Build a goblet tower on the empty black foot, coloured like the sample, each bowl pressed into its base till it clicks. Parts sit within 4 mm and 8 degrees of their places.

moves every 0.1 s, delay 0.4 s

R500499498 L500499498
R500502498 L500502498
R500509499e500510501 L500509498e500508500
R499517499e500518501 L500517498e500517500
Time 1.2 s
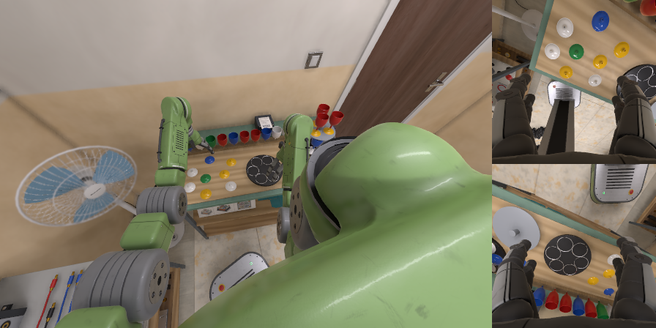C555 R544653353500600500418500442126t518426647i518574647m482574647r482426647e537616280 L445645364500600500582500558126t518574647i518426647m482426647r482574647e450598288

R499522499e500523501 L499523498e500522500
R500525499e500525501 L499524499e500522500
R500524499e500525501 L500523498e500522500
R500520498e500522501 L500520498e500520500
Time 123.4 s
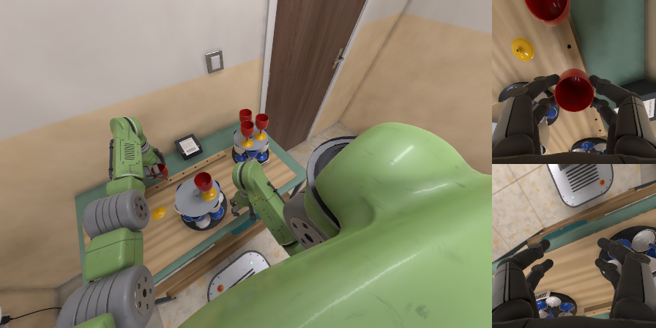C555 R504660311500600499403499477072t518456646i518544647m482543647r482456647e550618253 L401655349499600501477499597042t519529646i518471646m482471646r482529646e430594277

L495504453
L496504459
L498504473
L499505486
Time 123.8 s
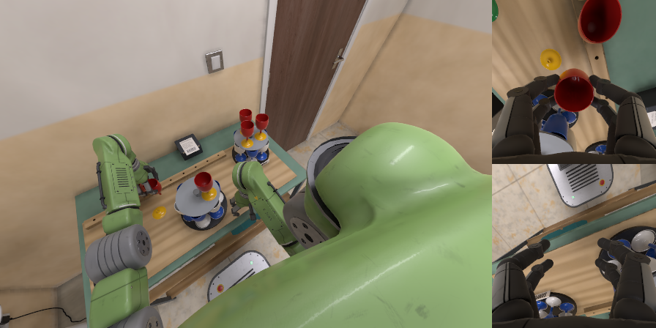C555 R504660311500600499403499477072t518456646i518544647m482543647r482456647e550618253 L399656328499600501477499597042t519529646i518471646m482471646r482529646e433603258

L500505495
L500504498
L500502499
hold
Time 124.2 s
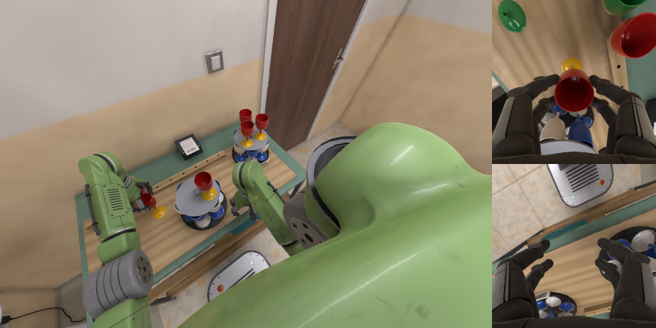C555 R503660311500600500403500477072t518456646i518544647m482543647r482456647e550618254 L398658316499600501477499597042t519529646i518471646m482471646r482529646e435606250

hold
hold
hold
hold
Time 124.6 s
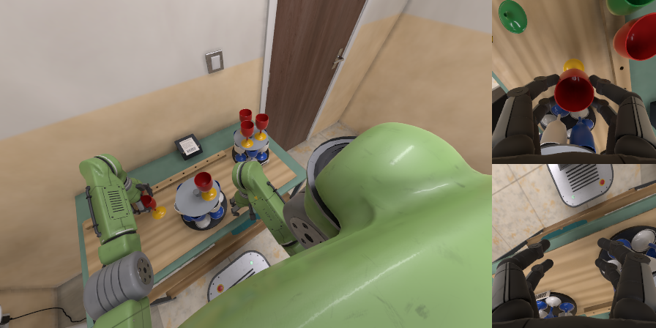C555 R503660311500600499403500477072t518456646i518544647m482543647r482456647e550618253 L398660315500600500477500597042t519529646i518471646m482471646r482529646e436607249

L501499500
L501499500
hold
hold
L501503499
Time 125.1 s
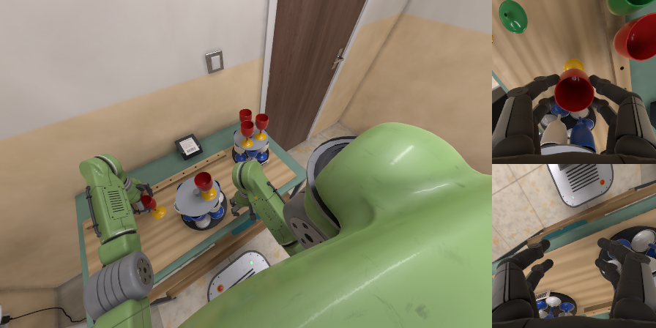C555 R503660311500600500403500477072t518456646i518544647m482543647r482456647e550618253 L398659316500600500477500597042t519529646i518471646m482471646r482529646e436607249

L501506499
L501505499501500501500e501501498
L501504499e501500498
L501505499
L501506499
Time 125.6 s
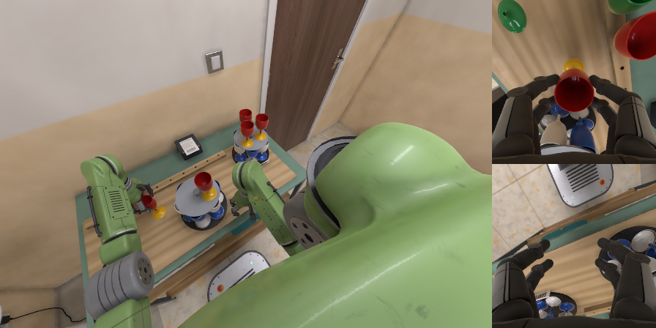C555 R503660311500600500403500477072t518456646i518544647m482543647r482456647e550618253 L398661316500600500477500597042t519529646i518471646m482471646r482529646e436608249

hold
L500501499
hold
hold
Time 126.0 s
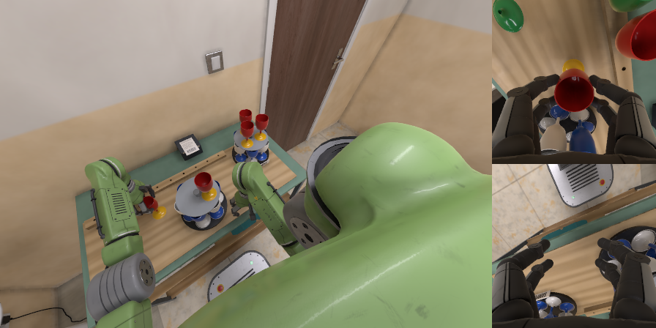C555 R503661311500600500403500477072t518456646i518544647m482543647r482456647e550619253 L398663316499600501477499597042t519529646i518471646m482471646r482529646e436608248

L500506499
L500511499
L501515498
L501517498
L500518498
L500517499
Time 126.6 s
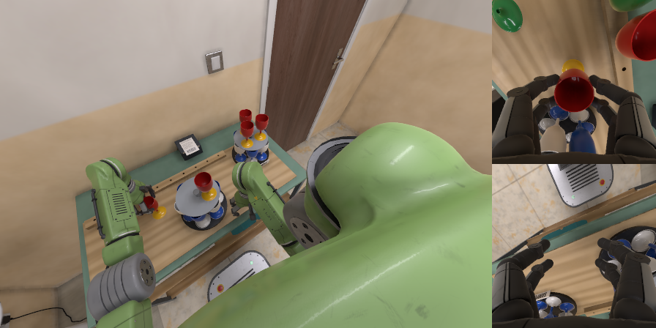C555 R503661311500600500403500477072t518456646i518544647m482543647r482456647e550619254 L398664316499600501477499597042t519529646i518471645m482471646r482529646e436609249

hold
hold
L500508498
L500498498
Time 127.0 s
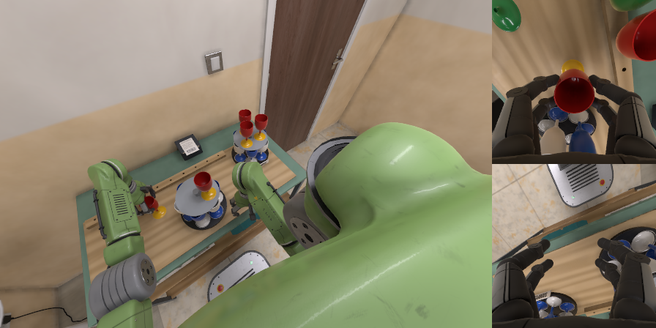C555 R503661312499600500403499477072t518456646i518544647m482543647r482456647e549619255 L397665317498600502477498597041t519528645i518471645m482471645r482529645e435610250

L500488501499501498500
L500475505499502499500
L505460510499503500500
L511453514500504500500
